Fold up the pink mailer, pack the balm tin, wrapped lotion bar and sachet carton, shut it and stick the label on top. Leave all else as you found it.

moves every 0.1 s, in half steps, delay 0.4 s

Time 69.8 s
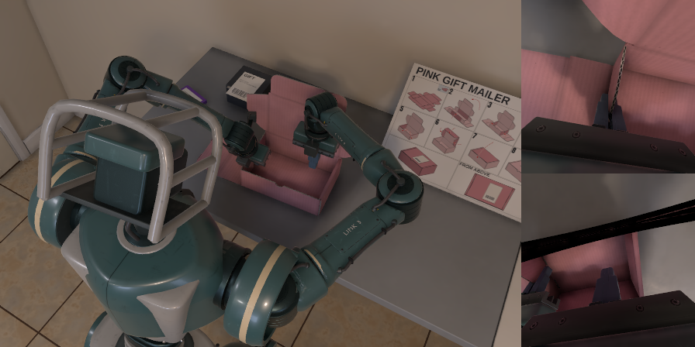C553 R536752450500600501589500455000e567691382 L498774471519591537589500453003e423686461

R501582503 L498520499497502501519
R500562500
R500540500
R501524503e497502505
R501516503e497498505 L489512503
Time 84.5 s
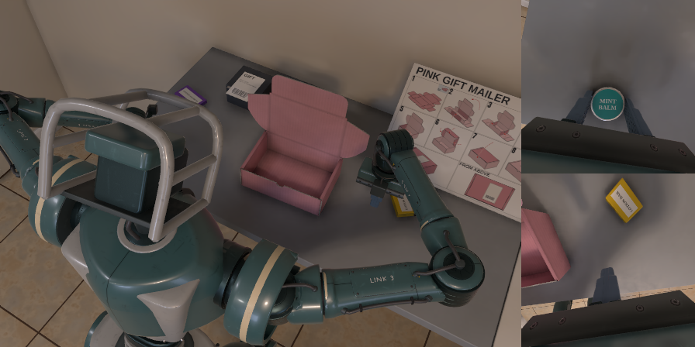C553 R571746414500600500589500455000e582691340 L427775475513596525589500455055e351696445

L569442490
L593472488e585456556
L604492486499500502500e604462560
L607494485e611472552
L605496484e610480542
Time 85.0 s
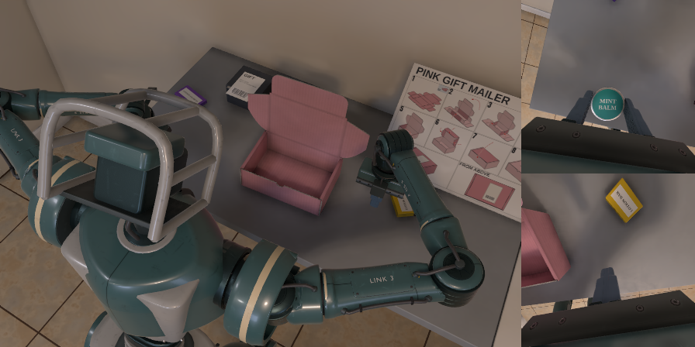C553 R571746414500600500589500455000e582691340 L433755474513596525589500455055e354690447

L606492487
L606488487
L606484487
L604482486
L604480486
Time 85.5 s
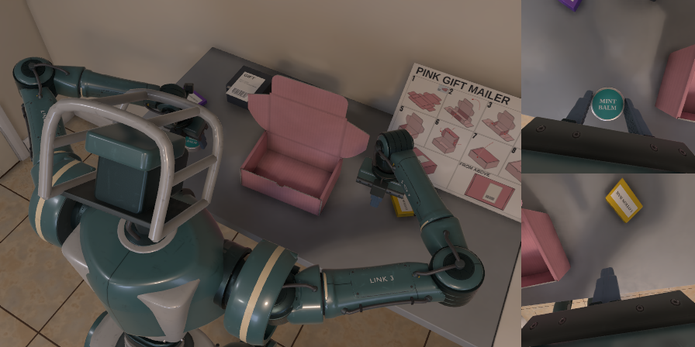C553 R571746414500600500589500455000e582691340 L460752471512596524589500455055e382683460

L606480487e603486492
L606486487
L606494487
L606502487
L606506487
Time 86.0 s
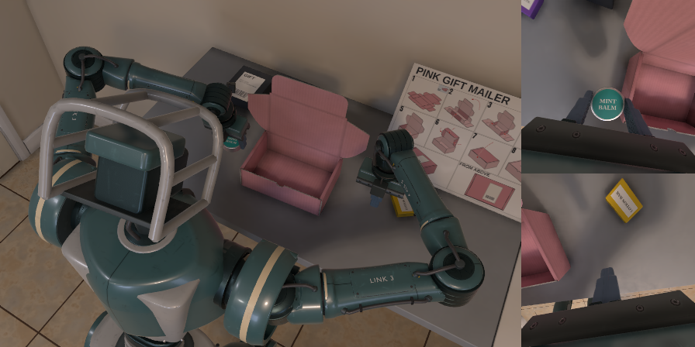C553 R571746414500600500589500455000e582691340 L487748467512596524589500455055e410680462

L606508487
L600516488
L588524490
L555518493
hold
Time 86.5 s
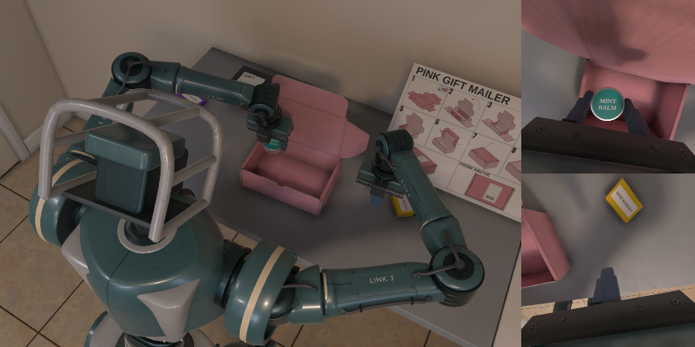C553 R571746414500600500589500455000e582691340 L515748464512596524589500455055e437683455

hold
hold
hold
hold
L503532499
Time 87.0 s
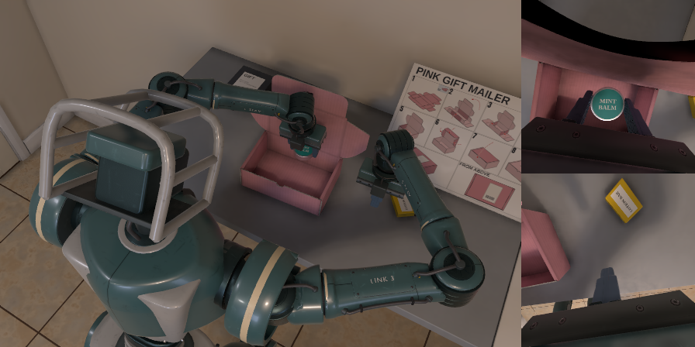C553 R571746414500600500589500455000e582691340 L530751461512596524589500455055e449688449

L507564497
L507588497
L503588499
R500500500 L500572500
L500548500
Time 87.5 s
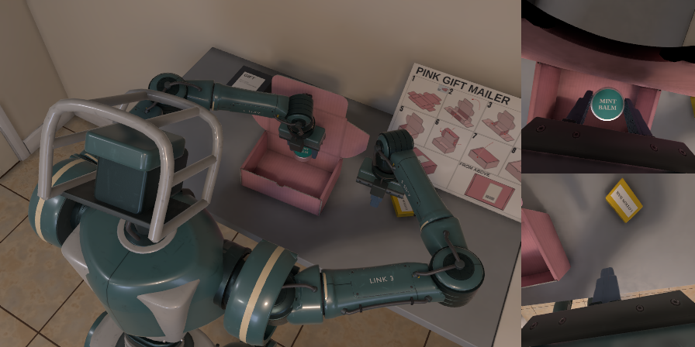C553 R571746414500600500589500455000e582691340 L531759461512596524589500455055e450691449

L500526500
L498516499500500500510
L500506500502500501509
hold
L500500500500500500500
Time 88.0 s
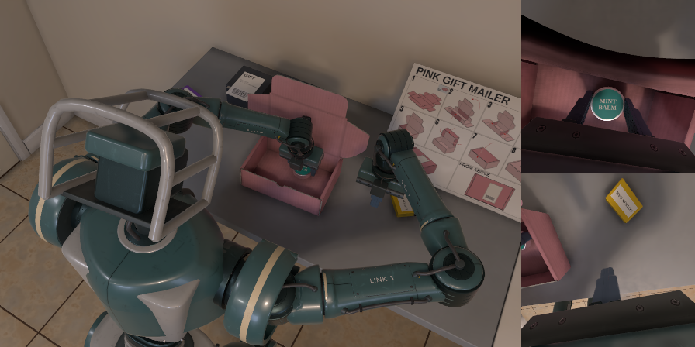C553 R571746414500600500589500455000e582691340 L531773461512596524589500455055e451700448

hold
hold
hold
R520506514500516500540 L500458500
R537514527500532500540 L500416500
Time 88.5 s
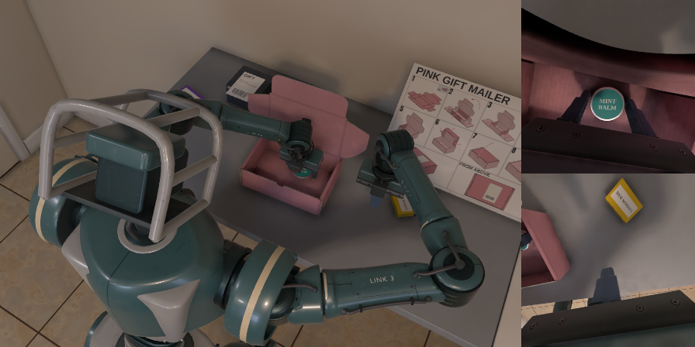C553 R571746414500600500589500455000e582691340 L531774461512596525589500455064e452701448

R546518532500540500540 L501392503
R547518531500542500540 L495400501
R547516531501542498540 L467424504
R546516532501540498540 L436452510497500501500
R546516532500540500540 L411478516493500503500
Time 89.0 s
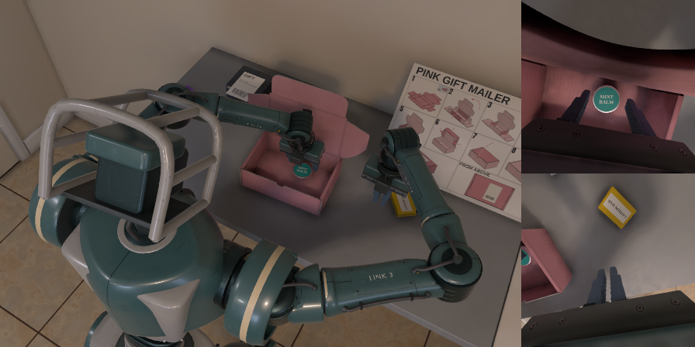C553 R577749418499600500580500440018e582692344 L531760461513596525589500455064e450693449

R545516534500540500540 L400492519492500505500e413478541
R546516532501540498540 L395500519490500505500e407486538
R546518532501540498540 L394500518490500505500e406490532
R544522528500540500533 L393500520490500505500e406492525
R537532524500540500500 L394500521490500505500e407496519
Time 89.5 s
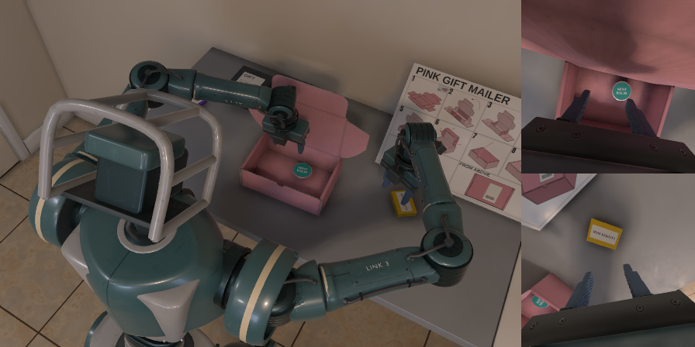C553 R589753426499600500552500415063e581694352 L514749464511597522589500454064e434684457

R525544517501540498500 L396498522489500507500
R511550509501536498500 L398494523490500505500
R503534502500524500500 L400494526490500505500
R500512500 L401494534491500507500
L408496548491500507500
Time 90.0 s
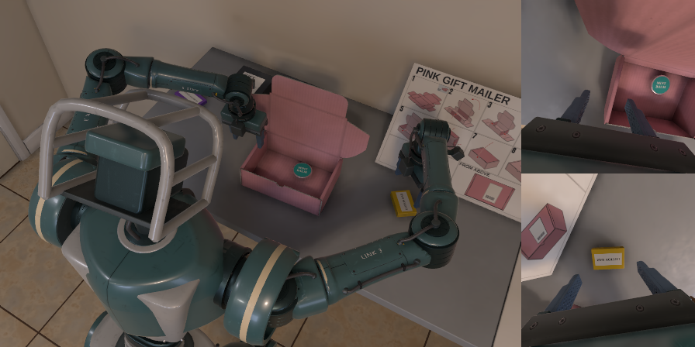C553 R599762433500600500515500401105e578697362 L484748470506599512589500454064e409682463

L418496563490498505500
L429496576490500505500
L439496578491500507500e477504496
L463498550495500504500e492498498
hold
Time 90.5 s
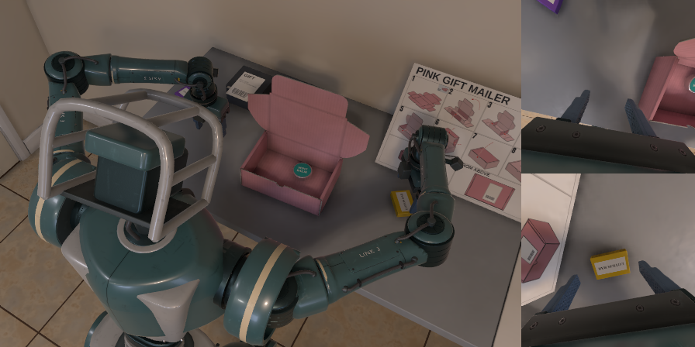C553 R599764433500600500508500400105e578699363 L462747480503600504589500455064e388685462

L499500502
hold
R500506500
R500534496
R501562491
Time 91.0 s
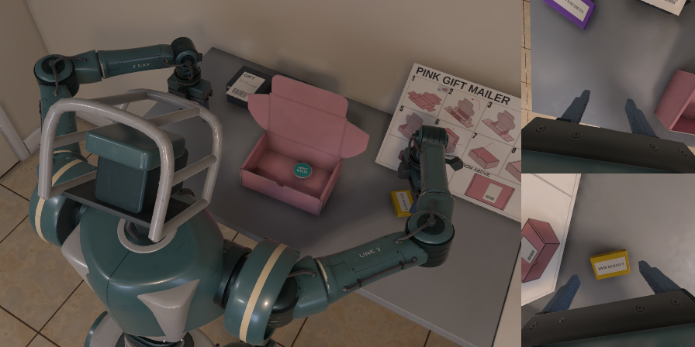C553 R599764433500600500508500400105e578699362 L454746490500600500589500455064e384685461

R502560492
R501538498
R499516502
hold
hold
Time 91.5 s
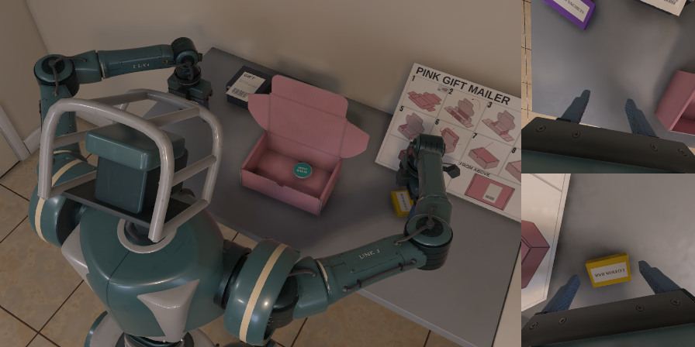C553 R600774432499600500508500400105e578703362 L454746490500600500589500455064e384685461

R501498498500500500467
hold
R500500500
hold
hold
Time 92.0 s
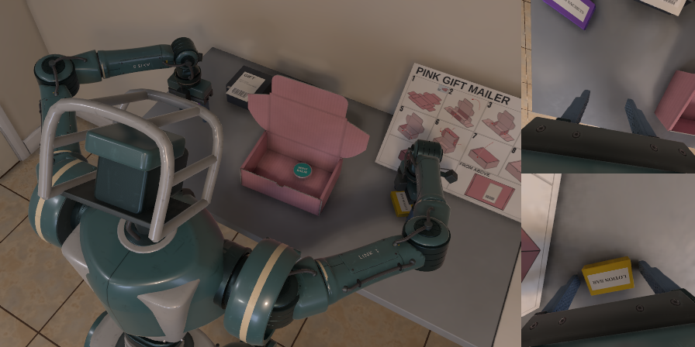C553 R599776432500600500508500400099e578704363 L454746490500600500589500455064e384685461

hold
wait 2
R500456500500500500496
R500412500500498500500e504456489 Le500500500
R488390500501486498500
R472398500500472500500
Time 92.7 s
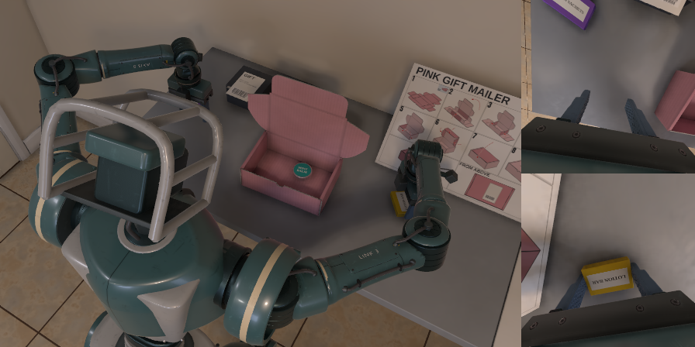C553 R599776432500600500508500400075e578704363 L454746490500600500589500455064e384685461

R449414500500466500500
R427428498499464502500
R412440496498464499500
R406446497500466500500
R405452499499466502500
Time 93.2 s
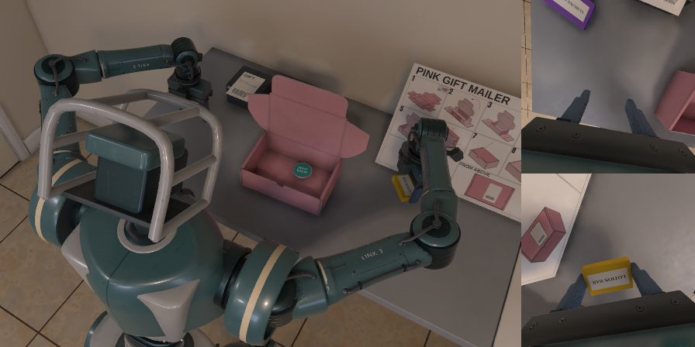C553 R594752432500600501524501403075e579693359 L454746490500600500589500455064e384685461

R404456501499464502500
R402478509499464502500e490480520
R400504519500466500500
R407532531500466500500
R413550536499464502500
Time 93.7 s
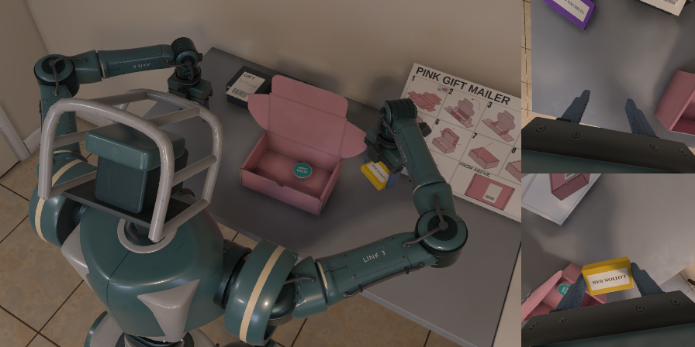C553 R570738432500600500553500415075e579687358 L454746490500600500589500455064e384685461

R415550537499464502500
R409540534502466501500
R409532532502466501500
R417530525500468500500
R449518516500478500500e478500533
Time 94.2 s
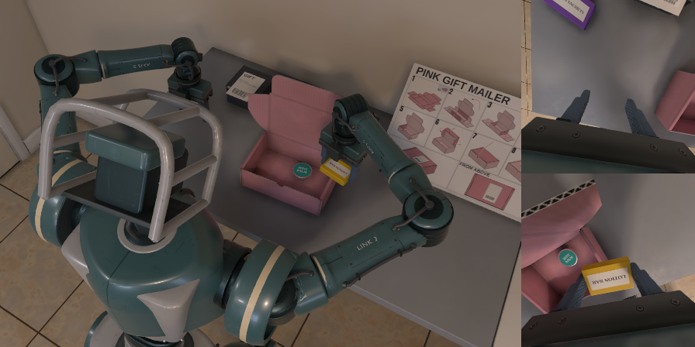C553 R546746439500600499577500436075e574688370 L454746490500600500589500455064e384685461

hold
R500498500
hold
R500506500
R497532501
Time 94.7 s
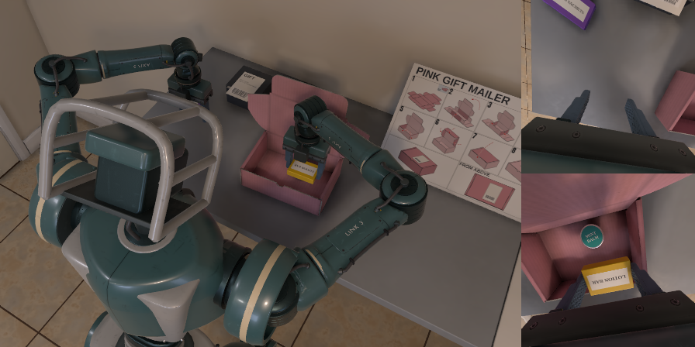C553 R530752444500600500589500455075e568690380 L454746490500600500589500455064e384685461

R496562502
R496584502
R497588501
R500570500
R501548498
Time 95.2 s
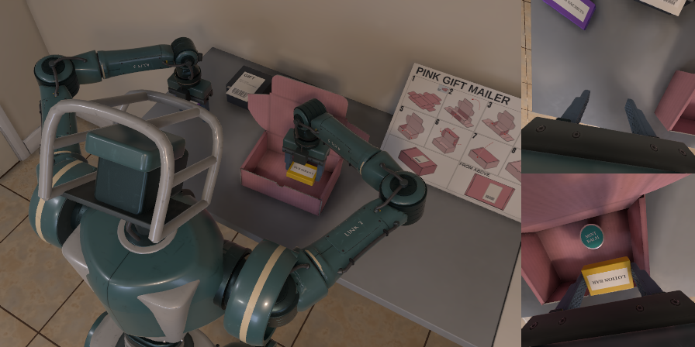C553 R529760444500600500589500455075e568693381 L454746490500600500589500455064e384685461

R500526500
R500516500500500500510
R500506500500500500507
hold
R500500500
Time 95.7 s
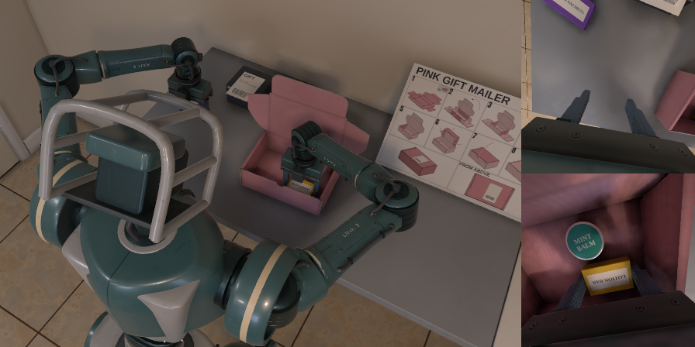C553 R529774444500600500589500455075e567701383 L454746490500600500589500455064e384685461

hold
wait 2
R500456500 L500500500500484500500
R500414500 L500500500500468500500
R500390500 L500500500500462500500
R505398496e503444488 L500500500500462500500
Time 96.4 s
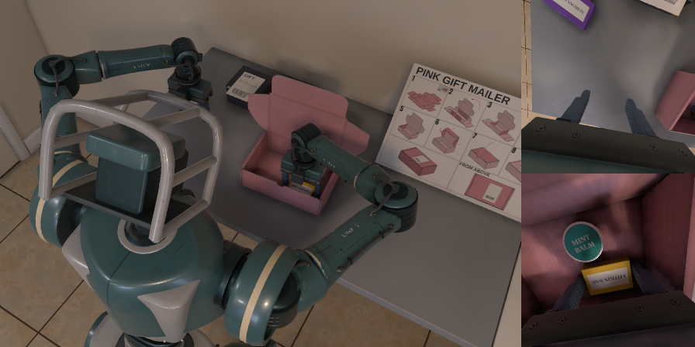C553 R529775444500600500589500455082e567701383 L454746490500600500589500455064e384685461

R527420486e514458473 L500500500500462500500
R553448474e526478457 L500498500500462500500
R574474463e534494443 L503498499500462500500
R584490457e535500434 L503502499500460500500
R587496456e532502431 L500502500500460500500
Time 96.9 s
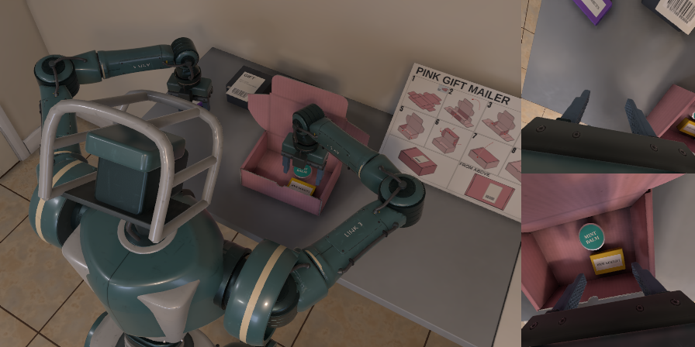C553 R530753444500600500589500455082e569690379 L454746490500600500598500481064e384685461

R588496455 L498500499499462502500
R586496454 L500498500499462502500
R585496455 L500500500500462500500
R587496456 L500500500500462500500
R587496456 L499500502500462500500
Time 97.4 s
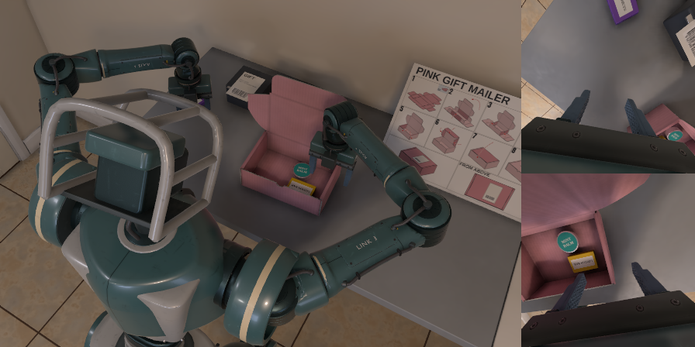C553 R550748434500600500589500455082e577690362 L454746490500600500599500516064e385684461

R588496455 L500500500500462500500
R581496458 L500500500500464500500
R551498473 L500500500500478500500
L500500500500492500500
hold
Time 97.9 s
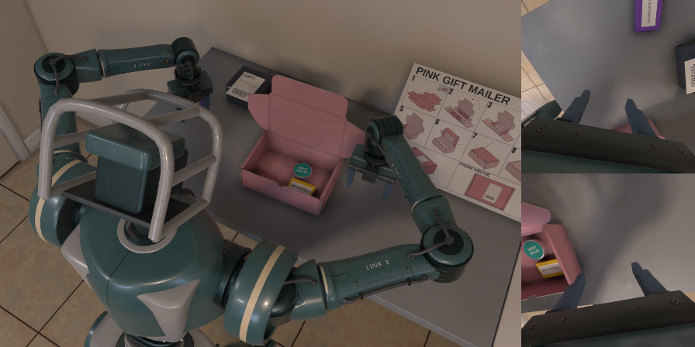C553 R572747422500600500589500455082e582692347 L454746490500600500587500549064e385684461

R499500502
B500501499
B502505495
B506513488
B510520482
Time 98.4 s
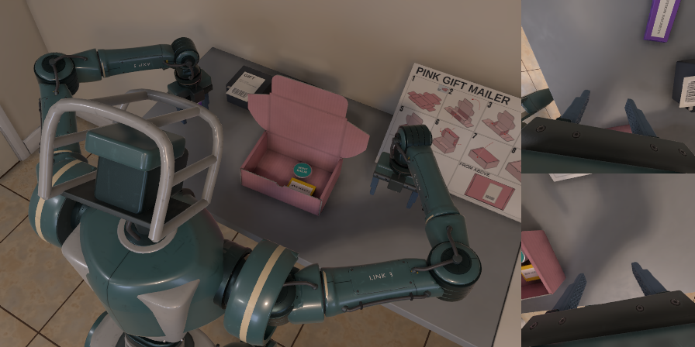C553 R581746418500600500589500455082e582693343 L454746490500600500580500560064e385684461

B511522480
B509517483
B504509491
hold
L501498498
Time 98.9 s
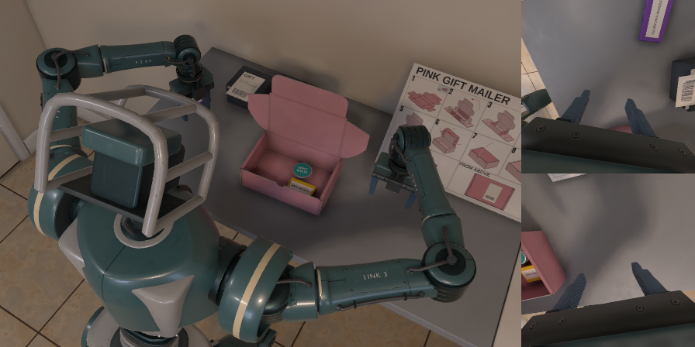C553 R579746418500600500587500451082e577693343 L455746496500600500582500557064e385684470

hold
hold
hold
hold
L490508536503496502523
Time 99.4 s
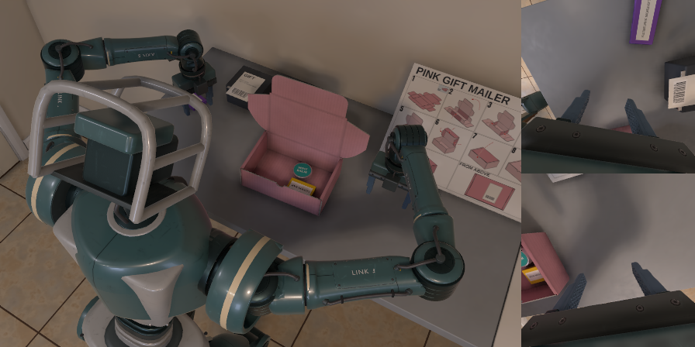C553 R579746417500600500586500449082e575693343 L456746497500600500583500555064e386684473

L481518575505492503500
L474524594505490503500
L474524594507492504500
L474522594507492504500
L475524592507490504500
L473524591509490505500
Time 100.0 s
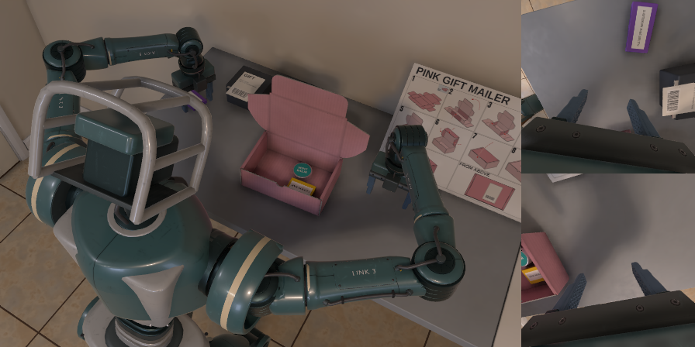C553 R579746417500600500586500449082e575693343 L454748507498600502581500558080e388686473

L475528588509492505500
L481548570507492504500
L488564547506492506500
L493548524504494505500
L499518509
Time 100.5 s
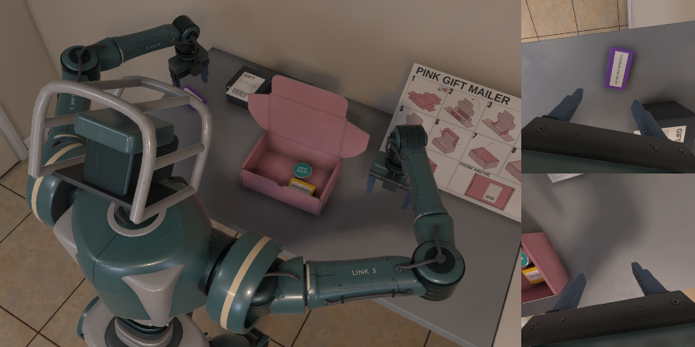C553 R579746418500600500586500449082e575693343 L447754531494600507576500565087e397692475

hold
hold
L498534496
L494564494
L493564496500502500500
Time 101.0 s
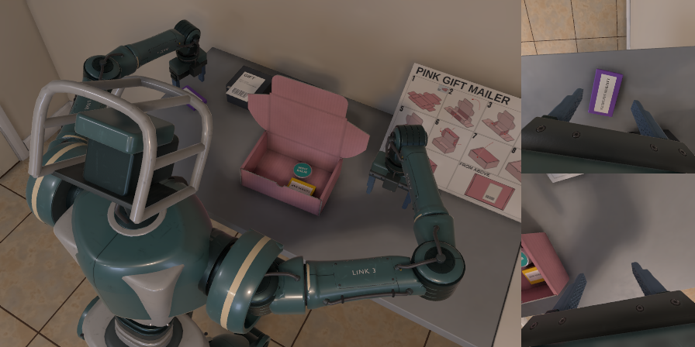C553 R579746417500600500586500449082e575693343 L444764540490599510573500568087e404697475

L498536499
L500514500
hold
L500500500
L501500498500500500467
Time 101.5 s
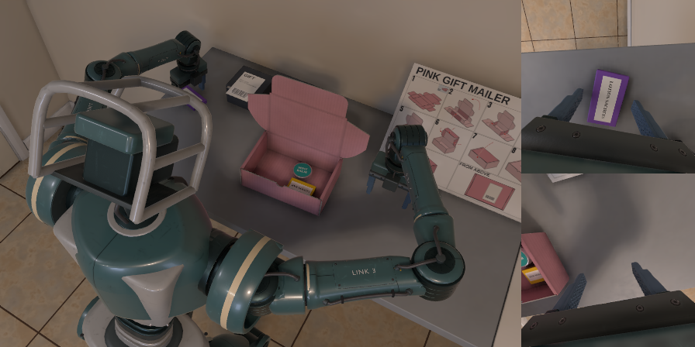C553 R579746418500600500586500449082e575693343 L443774539490599510574500568087e403703476

hold
hold
hold
hold
hold
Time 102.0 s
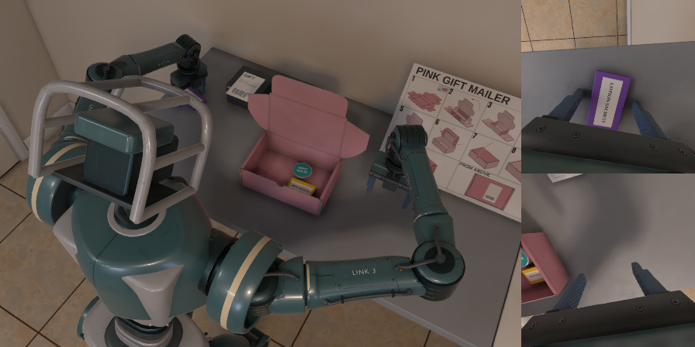C553 R579746418500600500586500449082e575693343 L443775539491599510574500568081e403703475

hold
hold
L500454500500504500496
L502410497500512500500
L510392480501524498500e465434500
L520412456500532500500
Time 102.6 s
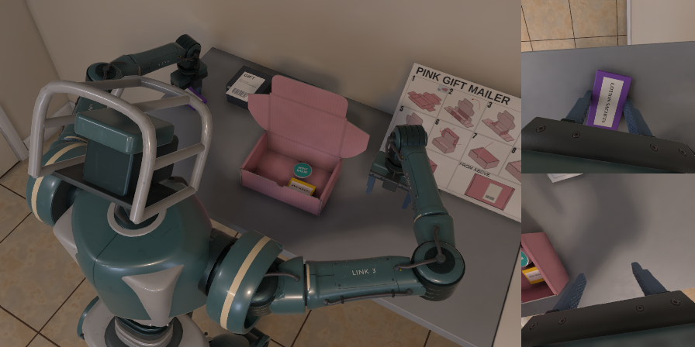C553 R579746418500600500586500449082e575693343 L443775539490599510574500568056e403703475

L533444429500536500500
L543476409499536502500
L547496398497536501500
L550500397498538499500
L550500397498538499500
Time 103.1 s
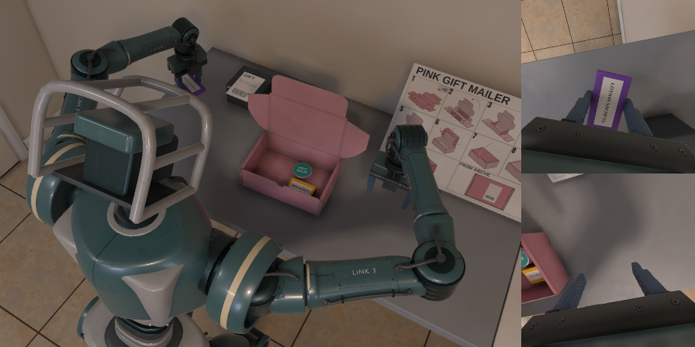C553 R579746418500600500586500449082e575692343 L447755533493599513585499553055e395689475

L550500397500536500500e507482497
L551500395500536500500
L548496396498538499500
L546488397497538501500
L546478399499536502500
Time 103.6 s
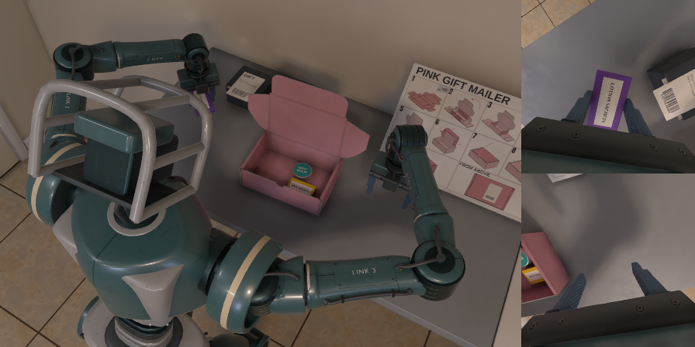C553 R579746418500600500586500449082e575692343 L459754507497599514598500522055e391686474

L552472405500536500500
L563474414498538499500
L581484434498538499500
L598494454500536500500e593496488
L607502466500532500500e602502482
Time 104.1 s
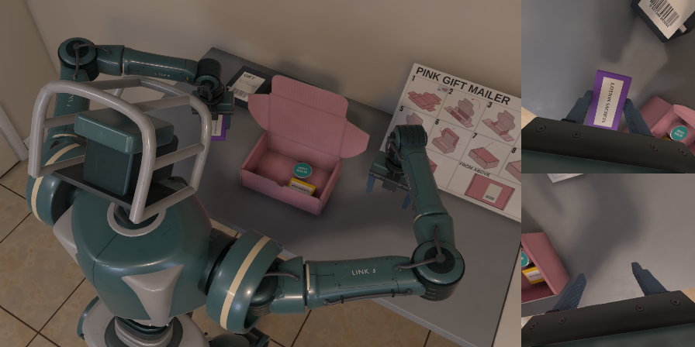C553 R579746418500600500586500449082e575693343 L472751481501599515599500489055e398682473

L609506470500526500500e600510476
L604516474501516498500e598520473
L592522476e586518470
L558518486
hold
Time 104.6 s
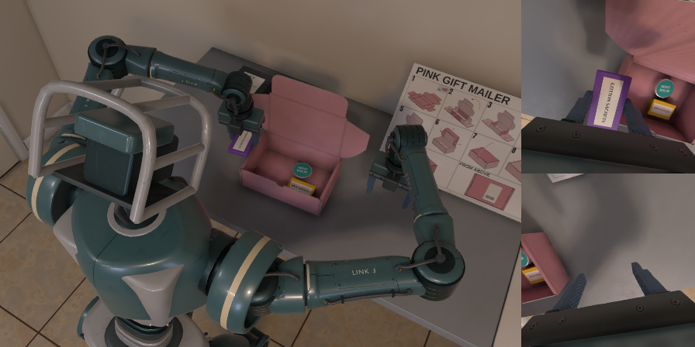C553 R579747417500600500586500449082e575693343 L495748466505599513591501459055e422682470

hold
L496500502498500499500
hold
L500500500
L500504500
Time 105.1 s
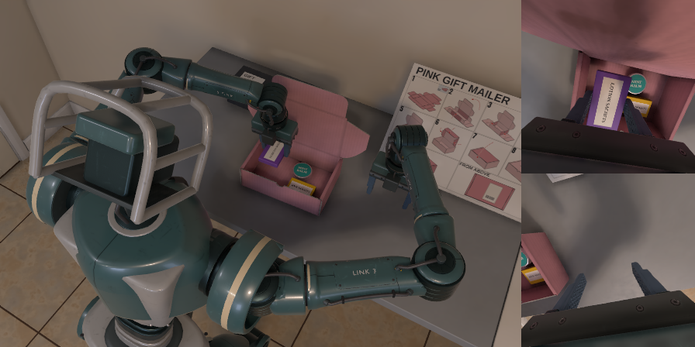C553 R579746418500600500586500449082e575693343 L511752462506599513589500454055e434684466

L500530500
L500562500
L501584498
L501588498
L500572500
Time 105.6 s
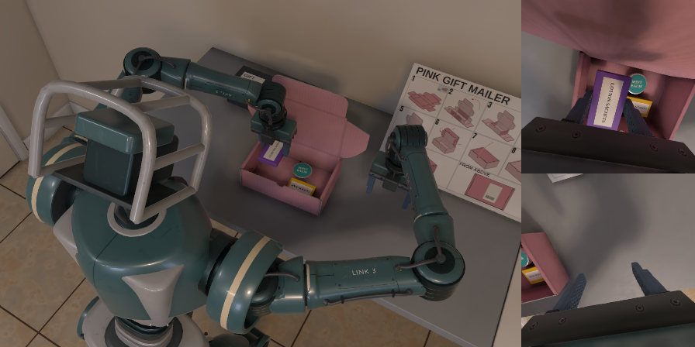C553 R579746417500600500586500449082e575693343 L511752462507599512589500454055e434686466

L499548502
L500526500
L500514500500500500510
L500508500500500500508
hold
